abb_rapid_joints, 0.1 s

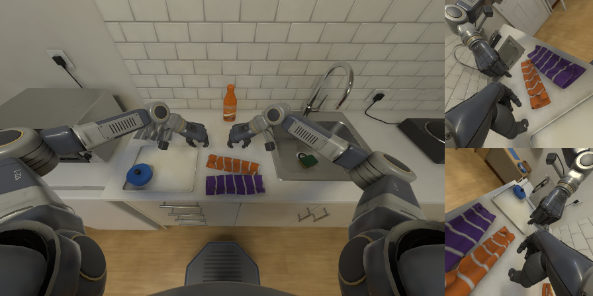R joints 38 70 -82 85 89 -62 -54, 524 -68 1029, 21 -1 -98, 1 100 -1, 23, tips 16 20 124, 15 73 125, 6 43 74, -10 40 66, -21 39 59. L joints 42 86 -99 84 113 -49 -65, 527 100 1030, 22 0 -98, 1 100 0, 17, tips 15 -24 124, 16 -67 124, 6 -43 73, -10 -40 66, -22 -39 59. Torso joints 685. Base. Head 0 52. Camera 110 0 1540, 62 0 -78, 0 -100 0
T_ROB_R: MoveAbsJ [38.3,70.3,-82.5,84.7,89.4,-62.1,-53.6], vmax, fine, tool0;
T_ROB_R: g_MoveTo 22.6;
T_ROB_R: Set_thumb [15.5,20.3,124.3];
T_ROB_R: Set_index [15.4,72.6,125.2];
T_ROB_R: Set_middle [5.7,43.4,74.1];
T_ROB_R: Set_ring [-10.5,40.3,65.8];
T_ROB_R: Set_little [-21.2,39.1,59.3];
T_ROB_L: MoveAbsJ [42.3,85.9,-99.4,83.8,113.0,-49.2,-64.6], vmax, fine, tool0;
T_ROB_L: g_MoveTo 16.8;
T_ROB_L: Set_thumb [15.4,-23.5,123.8];
T_ROB_L: Set_index [15.9,-67.3,124.4];
T_ROB_L: Set_middle [6.0,-43.3,73.3];
T_ROB_L: Set_ring [-9.8,-40.3,65.6];
T_ROB_L: Set_little [-21.5,-39.0,59.1];
Set_torso [685.5];
Set_base [0.0,0.0,0.0];
Set_head [-0.1,51.5];

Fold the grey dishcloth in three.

T_ROB_R: MoveAbsJ [35.8,72.0,-82.7,83.8,89.2,-60.4,-52.3], vmax, fine, tool0;
T_ROB_R: g_MoveTo 16.5;
T_ROB_R: Set_thumb [15.5,22.4,124.3];
T_ROB_R: Set_index [15.4,71.6,125.2];
T_ROB_R: Set_middle [6.7,43.4,74.1];
T_ROB_R: Set_ring [-9.5,40.4,65.8];
T_ROB_R: Set_little [-21.2,39.1,60.3];
T_ROB_L: MoveAbsJ [44.1,86.0,-98.1,83.1,113.4,-50.5,-67.2], vmax, fine, tool0;
T_ROB_L: g_MoveTo 9.7;
T_ROB_L: Set_thumb [15.4,-31.5,122.8];
T_ROB_L: Set_index [15.9,-60.3,123.4];
T_ROB_L: Set_middle [6.0,-43.3,72.3];
T_ROB_L: Set_ring [-9.8,-40.3,64.6];
T_ROB_L: Set_little [-20.5,-38.9,58.1];
Set_base [0.1,0.2,0.0];
